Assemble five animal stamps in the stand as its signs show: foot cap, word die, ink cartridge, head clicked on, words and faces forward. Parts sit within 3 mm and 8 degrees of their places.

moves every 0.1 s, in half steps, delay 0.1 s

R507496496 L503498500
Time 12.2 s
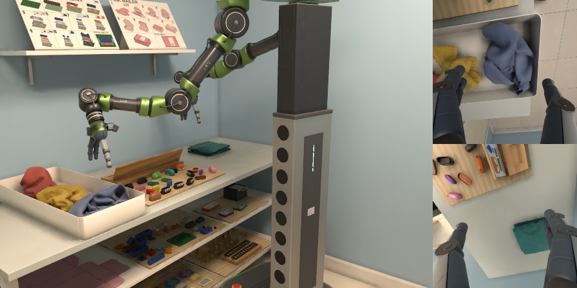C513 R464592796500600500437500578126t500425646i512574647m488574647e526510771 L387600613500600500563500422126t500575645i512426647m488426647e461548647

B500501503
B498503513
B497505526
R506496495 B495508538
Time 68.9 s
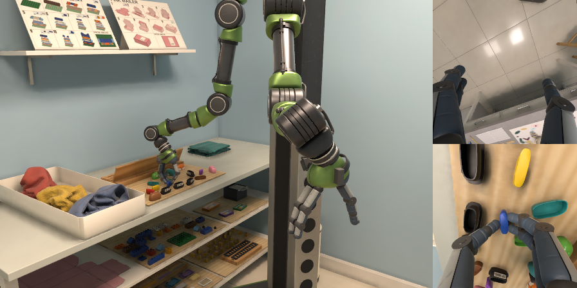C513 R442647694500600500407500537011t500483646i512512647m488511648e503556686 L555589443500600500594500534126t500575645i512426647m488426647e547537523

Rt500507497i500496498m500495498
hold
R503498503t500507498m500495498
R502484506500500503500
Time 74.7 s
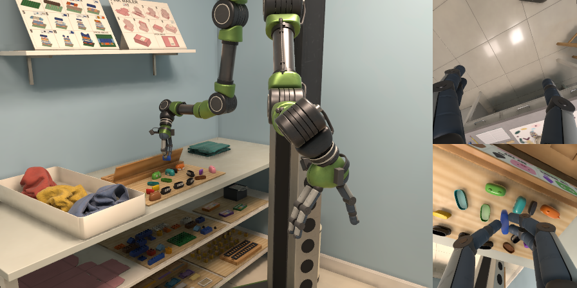C513 R435624730501600501534499594010t500486645i512513646m488512647e506556692 L555589443500600500594500533126t500575645i512426647m488426647e547537523

R478468607502614499500
R478476607500614500500
R478484610501614502500
R477494612503614500500
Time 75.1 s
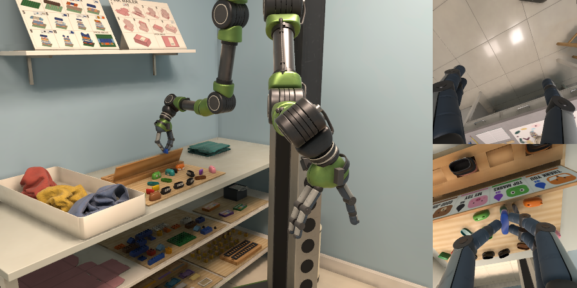C513 R432619748502600500583498555010t500486645i512513646m488512647e504555695 L554589443500600500594500533126t500575645i512426647m488426647e547537523

R478508610502614499500
R478520610502614499500
R481530608502616499500
R483538606502614499500
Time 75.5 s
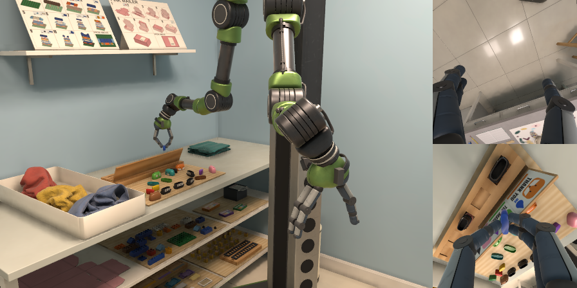C513 R428621765503600499600497495010t500486645i512513646m488512647e501554701 L555589443500600500594500533126t500575645i512426647m488426647e547537523

R483542598503606500500
R484542590503590500500
R488534573503566500500
R493524551503538500500
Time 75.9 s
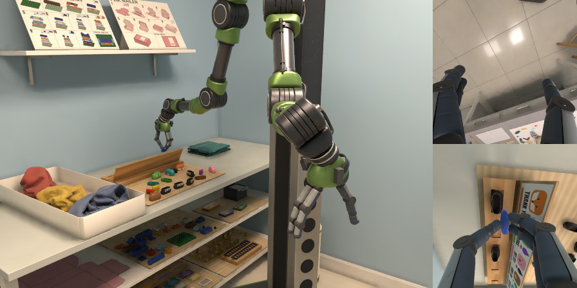C513 R426628780502600497584496445010t500486645i512513646m488512647e494551709 L554589443500600500594500533126t500575645i512426647m488426647e547537523

R496516529
hold
R502502506502502499500
hold
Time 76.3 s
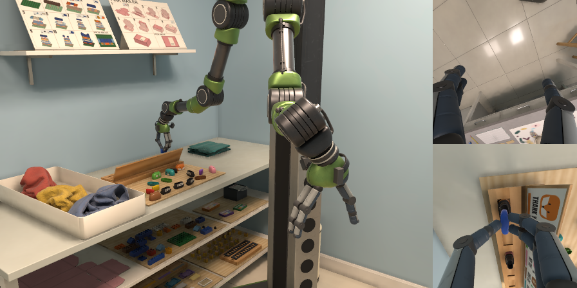C513 R425630784502600498579497439010t500486645i512513646m488512647e492550711 L554589444500600500594500534126t500575645i512426647m488426647e547537523

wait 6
R503500500
hold
hold
hold
R503514500500496503500
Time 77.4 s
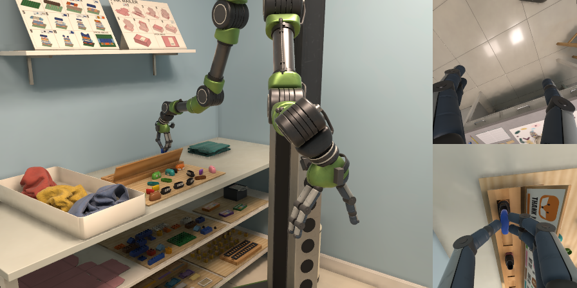C513 R426630783503600498579497439010t500486645i512513646m488512647e492550711 L554589443500600500594500533126t500575645i512426647m488426647e547537523

R504528499501492504500
R504536499501492504500
R503532500501494502500
R503526500
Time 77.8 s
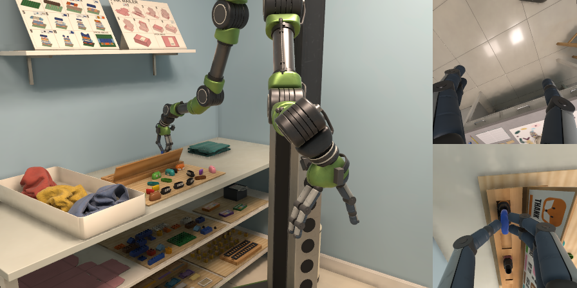C513 R426634783501600499581498442010t500486645i512513646m488512647e492550712 L554589443500600500594500533126t500575645i512426647m488426647e547537523

R501520502
R501514502
hold
hold
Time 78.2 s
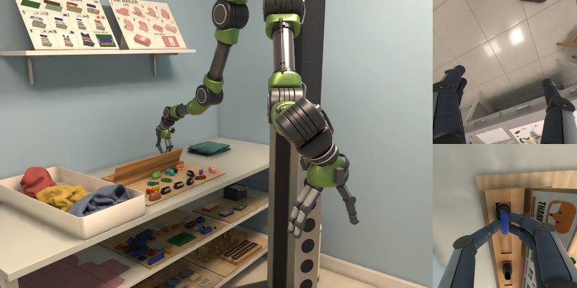C513 R426637783501600499582498442010t500486645i512513646m488512647e491549713 L554589443500600500594500533126t500575645i512426647m488426647e547537523

hold
Rt500504498m500495498
R501502502t500502500i500499500m500498500
Rt500499500i500501500m500501500
R501498502t500498500i500502500m500502500
R503482500t500497500i500504500m500503500
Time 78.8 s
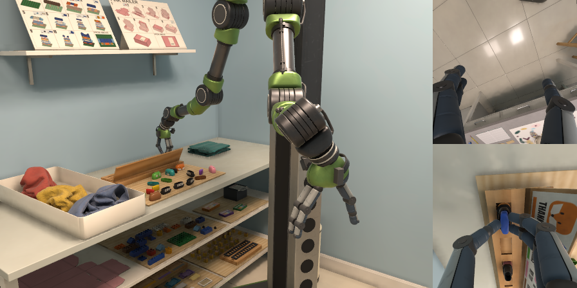C513 R426637783501600499582498442013t500484646i512515647m488514647e491549713 L554589443500600500594500533126t500575645i512426647m488426647e547537523

R502466499498496501500t500496500i500505500m500504500
R506452498498474501500t500488500i500512500m500513500
R512444492500446500500t500481500i500518500m500520499
R521448485500416500500t500477500i500523500m500524499
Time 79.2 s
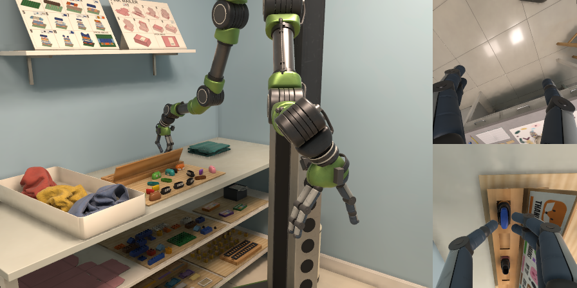C513 R427631783501600499587498451035t500473646i512526647m488525647e493550711 L554589443500600500594500533126t500575645i512426647m488426647e547537523

R526454478501396502500
R533460474500384503500
R536466472500378503500
R539472469500378503500
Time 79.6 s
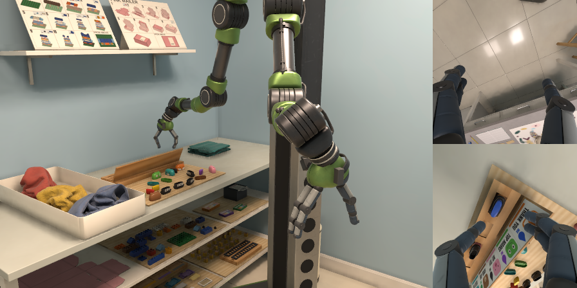C513 R431624779502600500600498509068t500457646i512542647m488542646e496551711 L555589443500600500594500534126t500575645i512426647m488426647e547537523

R541478468498376501500
R544482465498378501500
R544484465497376500500
R546488464497378500500
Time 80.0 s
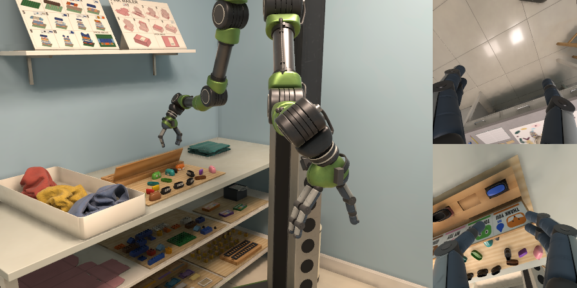C513 R438621773500600502572499569068t500457646i512542647m488542646e497550713 L554589443500600500594500533126t500575645i512426647m488426647e547537523

R547490463502378499500
R547496460515386503500
R549498459532392510500
R549502456542390512500
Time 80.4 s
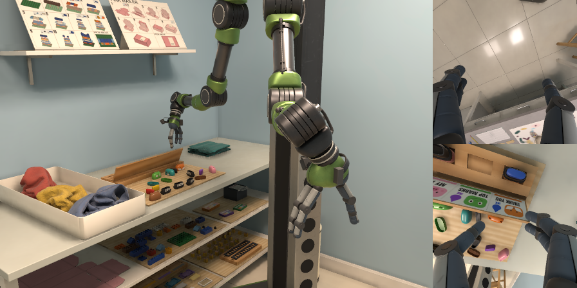C513 R445620767496600508516493598068t500457646i512543647m488542646e498552709 L554589444500600500594500533126t500575645i512426647m488426647e547537523

R549506456545384509500
R549510459540374500500
R544516460531366490500
R538524465517362477500
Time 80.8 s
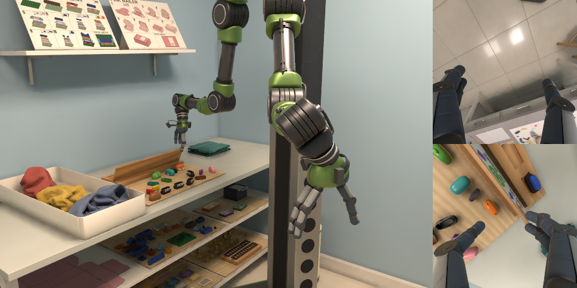C513 R452621760482595523453471583069t500457646i512543647m488542646e507556695 L555590443500600500594500533126t500575645i512426647m488426647e547537523

R532532470504364468500
R525542476488372458500
R516548481478380453500
R504550489481384459500
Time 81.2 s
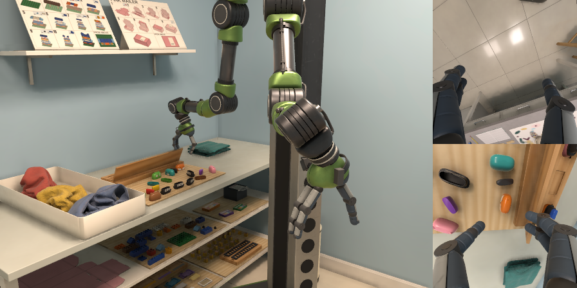C513 R456627755488599510405486529069t500457646i512543647m488542646e505556695 L554589443500600500594500533126t500575645i512426647m488426647e546537523

R493552498485386470500
R485552507493384482500
R479548512498382491500
R476542515500388497500
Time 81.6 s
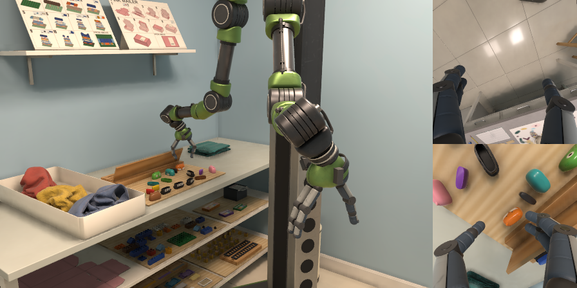C513 R454636755499600500406499467069t500457646i512543647m488542646e501555696 L554589443500600500594500533126t500575645i512426647m488426647e547537523

R475536516502400499500
R476530515500430500500
R480522514501460502500
R488514510
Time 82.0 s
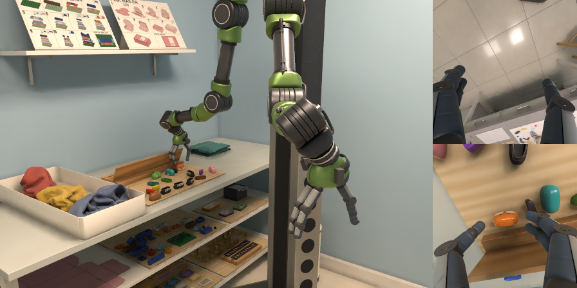C513 R450641758500600499429500429069t500457646i512543647m488542646e501555696 L555589443500600500594500534126t500575645i512426647m488426647e547537523

hold
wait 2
R501500502500500500500
hold
hold
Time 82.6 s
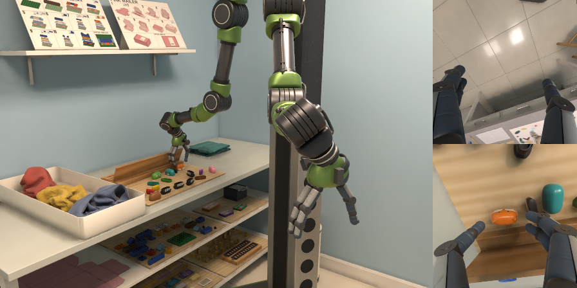C513 R449642758500600500431500427069t500457646i512543647m488542646e501555696 L555589443500600500594500534126t500575645i512426647m488426647e547537523

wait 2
R501516504t500505500i500495500m500495500
R502532506500502500500
R502542506t500505500i500495500m500495500
R501538504t500505500i500495500m500495500
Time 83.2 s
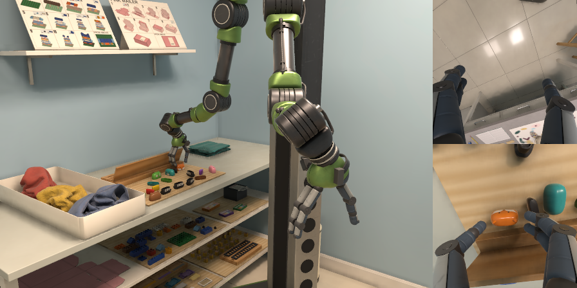C513 R450645759500600500431500428061t500461646i512539647m488538646e499554697 L555589443500600500594500533126t500575645i512426647m488426647e547537523

R501526504t500505500i500495500m500495500
Rt500505500i500495500m500495500
Rt500505500i500495500m500495500
R501502502t500501500i500495500m500499500
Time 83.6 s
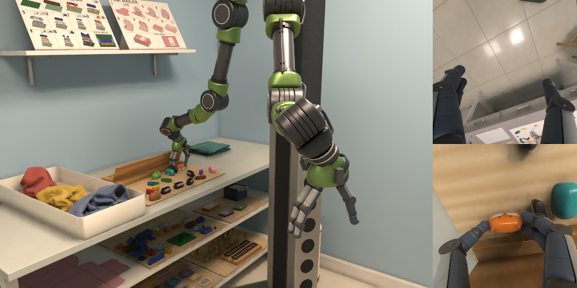C513 R450649759500600500431500428051t500466646i512534647m488534646e497554698 L554589443500600500594500533126t500575645i512426647m488426647e547537523

Rt500503499i500498499m500498500
Rt500509498i500495499m500495499
Rt500514497i500491498m500491499
Rt500514497i500490498m500490498
Ri500489498m500489498
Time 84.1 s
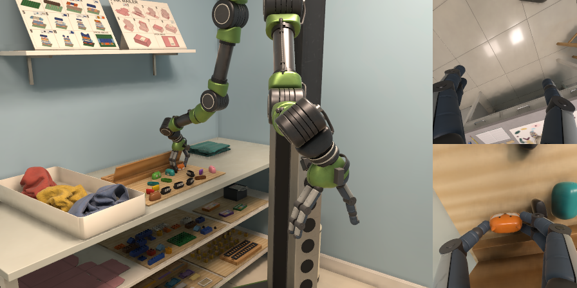C513 R450649759500600500431500428048t500468645i512533646m488533646e497554698 L554589443500600500594500533126t500575645i512426647m488426647e547537523

hold
R504496499
R512486495i500489498
R523482491499516498500
R531484487499544498500
R538492483499574498500
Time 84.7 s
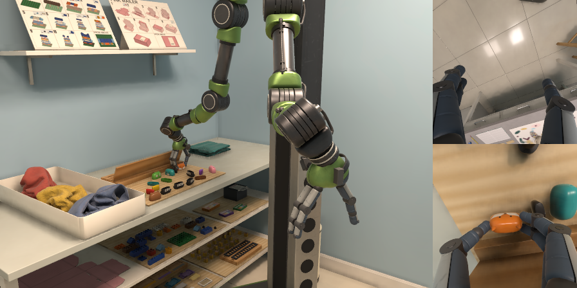C513 R451647758500600500428500431048t500468645i512533646m488532646e500555697 L554589443500600500594500533126t500575645i512426647m488426647e547537523

R541500481500598500500
R538506483500602500500
R534512487499594498500
R523514493499572498500
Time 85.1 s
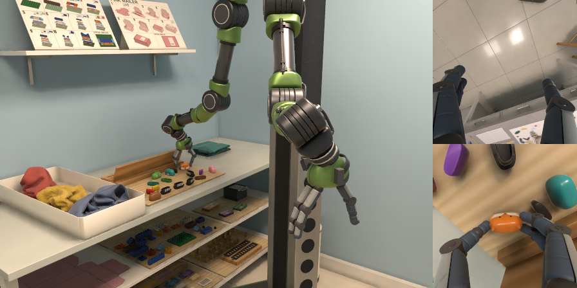C513 R457647755499600500403499474048t500468645i512533646m488532646e499554699 L555589443500600500594500534126t500575645i512426647m488426647e547537523

R513512497499544498500
hold
R504504499499508498500
hold
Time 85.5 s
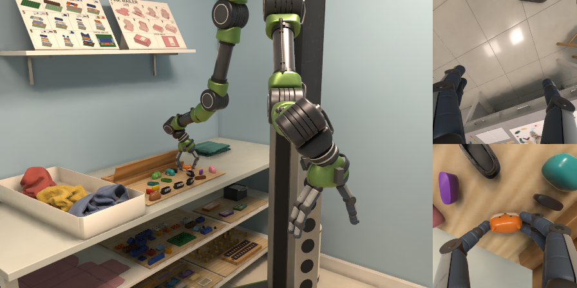C513 R460649754500600500400500500048t500468645i512533646m488532646e497553701 L554589443500600500594500534126t500575645i512426647m488426647e547537523

hold
R501502502
hold
Rt500510498i500492499m500492499
Rt500503500i500497500m500497500
Rt500499500i500501500m500501500
Rt500498500i500502500m500502500
Rt500497500i500503500m500503500
Rt500496500i500504500m500504500
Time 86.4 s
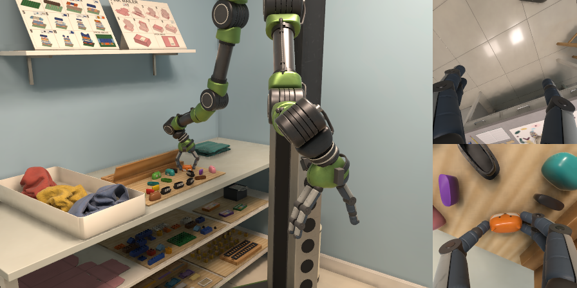C513 R460649754500600500400500500052t500465645i512535647m488534646e497553702 L554589443500600500594500533126t500575645i512426647m488426647e547537523

Rt500492500i500507500m500507500
hold
hold
hold
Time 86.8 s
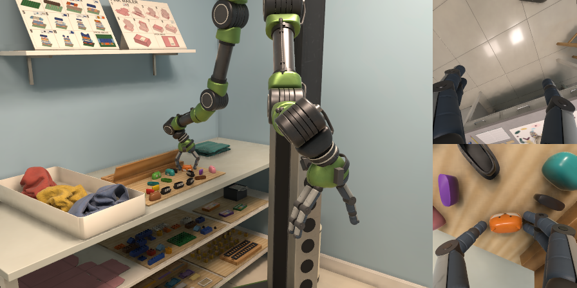C513 R460649754501600500400501500066t500458645i512541647m488541646e497553702 L554589443500600500594500533126t500575645i512426647m488426647e547537523

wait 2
R501498502
R501490502500506500500
R500482500500516500500
R501480502500540500500
R501484502500566500500
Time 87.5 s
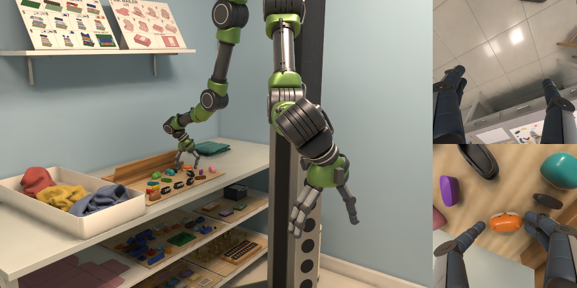C513 R460648754501600500400501505067t500457645i512542647m488541646e497553702 L554589443500600500594500533126t500575645i512426647m488426647e547537523

R501488502500590500500
R501488502499604498500
R501488502499610498500
R503488503499612498500
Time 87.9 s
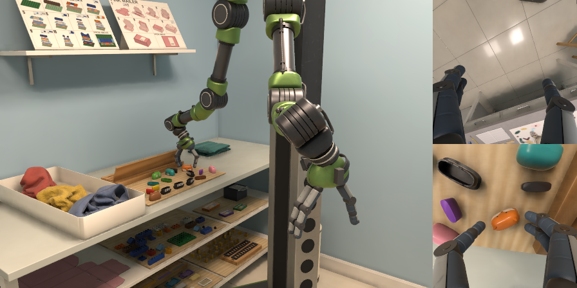C513 R459645754500600500414500551067t500457645i512542647m488541646e496552706 L554589443500600500594500534126t500575645i512426647m488426647e547537523

R503488503500614500500
R503488500500614500500
R503488500500606500500
R503488500500594500500
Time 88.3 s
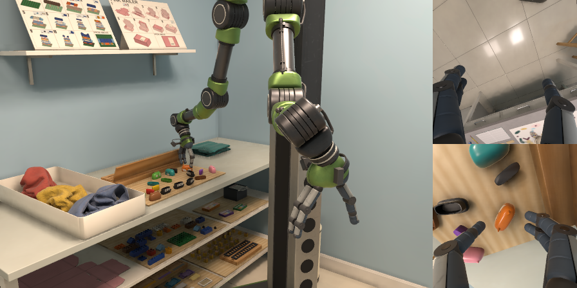C513 R459644754501600500460500592067t500457645i512542647m488541646e499553706 L554589443500600500594500533126t500575645i512426647m488426647e547537523

R503490500498570501500
R503494500498546501500
R501496502498524501500
hold
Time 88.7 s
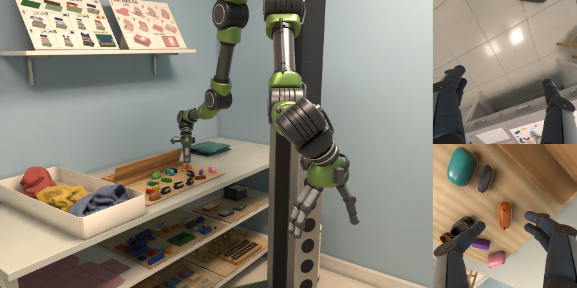C513 R460642754500600500497500600067t500457645i512542647m488541646e502553705 L555589443500600500594500534126t500575645i512426647m488426647e546537523

R501500502500504500500
hold
hold
hold
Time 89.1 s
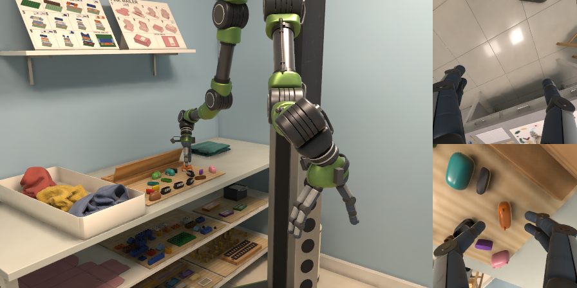C513 R460642754500600500500500600067t500457645i512542647m488541646e502554705 L554589443500600500594500534126t500575645i512426647m488426647e546537523

hold
R501502502t500505500i500495500m500495500
R498504501
R498506501t500505500i500495500m500495500
R498508501t500505500i500495500m500495500
R501510502t500505500i500495500m500495500
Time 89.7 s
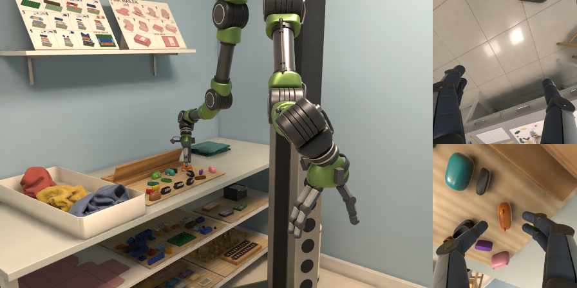C513 R459643753500600500500500600056t500463645i512536647m488536646e502553705 L554589443500600500594500534126t500575645i512426647m488426647e546537523

R501512502t500505500i500495500m500495500
R501512502t500505500i500495500m500495500
R501512502t500505500i500495500m500495500
R501514502t500505500i500495500m500495500
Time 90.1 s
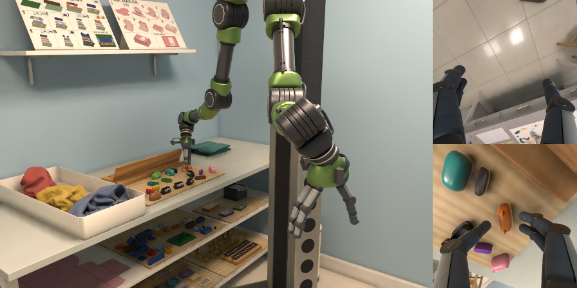C513 R459645753500600499500501600044t500469645i512531647m488530647e501553706 L554589443500600500594500534126t500575645i512426647m488426647e547537523

R501516502t500505500i500495500m500495500
R501520502t500505500i500495500m500495500
R501524502501502502500t500505500i500495500m500495500
R501520502t500505500i500495500m500495500
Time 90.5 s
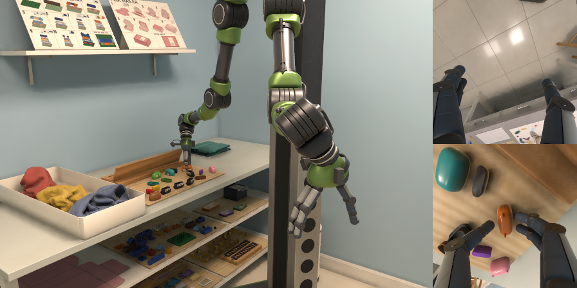C513 R459648754500600500500500600033t500475645i512525647m488525646e500553707 L554589443500600500594500533126t500575645i512426647m488426647e547537523

Rt500505500i500495500m500495500
R501504502500500500500t500505500i500495500m500495500
Rt500505500i500495500m500495500
Rt500505499i500496499m500496499
Rt500516493i500487495m500488495
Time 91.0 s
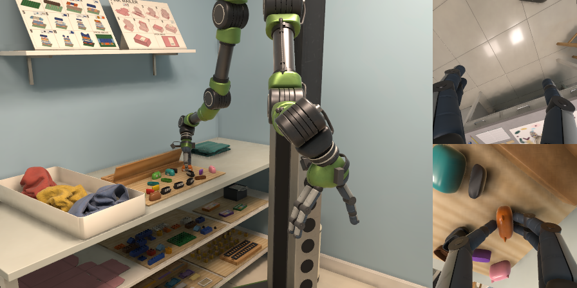C513 R459649753500600500501500600024t500479646i512520647m488520647e500552708 L555589443500600500594500533126t500575645i512426647m488426647e547537523

Rt500527486i500479491m500479491
Rt500530484i500476490m500477490
Ri500476490m500476490
R501498502m500475490
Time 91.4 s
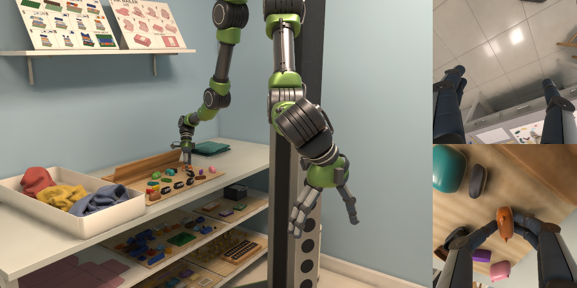C513 R459649753500600500501500600021t500482644i512520646m488520646e500552708 L554589443500600500594500533126t500575645i512426647m488426647e547537523

R501486502t500527486i500475489
R500468503500504500500
R498446504500522500500
R495428507502544499500
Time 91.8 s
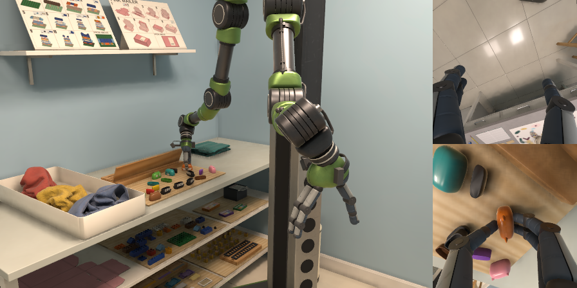C513 R459646754500600500502500600021t500482644i512519646m488520646e502553706 L554589443500600500594500534126t500575645i512426647m488426647e547537523

R489416515503572500500
R483410520503590500500
R474412528503602500500
R465416533502608499500
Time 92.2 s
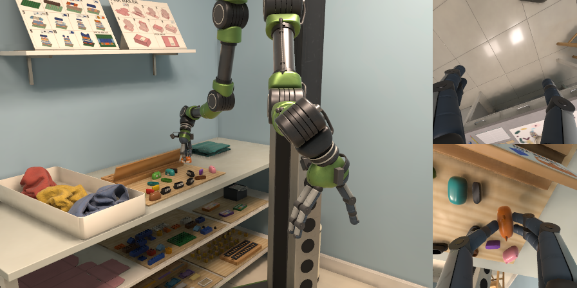C513 R457633756501600502539498592019t500483644i512519646m488519646e506555699 L555589443500600500594500533126t500575645i512426647m488426647e547537523

R454426542500610500500
R445438549500610500500
R437458556500610500500
R431478561502610499500
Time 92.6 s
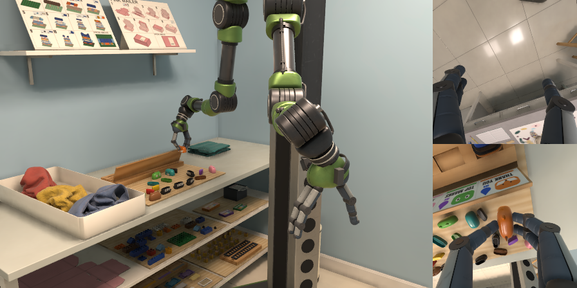C513 R450622763503600502584497554019t500483644i512519646m488519646e507555698 L554589443500600500594500533126t500575645i512426647m488426647e546537523

R428498564502610499500
R425514563502610499500
R427526562502610499500
R428534561502608499500
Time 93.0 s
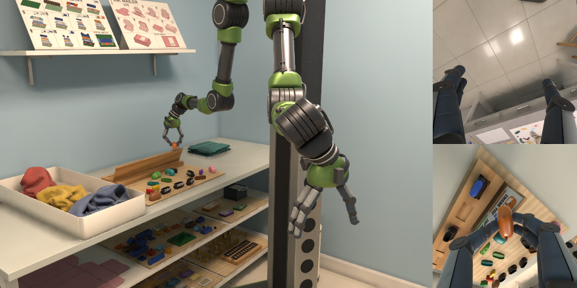C513 R438621773505600499600495495019t500483644i512519646m488519646e501554703 L554589443500600500594500533126t500575645i512426647m488426647e546537523

R436536557502598499500
R445534549503582500500
R460526536503556500500
R474518522
